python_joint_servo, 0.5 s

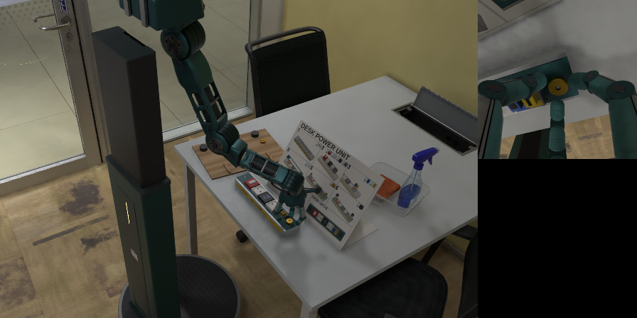R joints 67 17 63 39 -89 76, 291 -315 64, 0 0 -100, -83 -56 0, 32, tips 0 -23 153, 21 12 153, -22 12 153. Torso joints 815. Base. Camera -669 -1160 1323, 51 60 -62, 78 -63 2
arm.servo_j([1.164, 0.300, 1.101, 0.680, -1.561, 1.319])
arm.gripper.move(0.032)
arm.move_thumb(0.000, -0.023, 0.153)
arm.move_index(0.021, 0.012, 0.153)
arm.move_middle(-0.022, 0.012, 0.153)
torso.move(0.815)
base.move(0.000, 0.000, 0.000)

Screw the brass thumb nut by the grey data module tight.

arm.servo_j([1.163, 0.330, 0.992, 0.682, -1.501, 1.272])
arm.gripper.move(0.030)
arm.move_middle(-0.021, 0.012, 0.153)
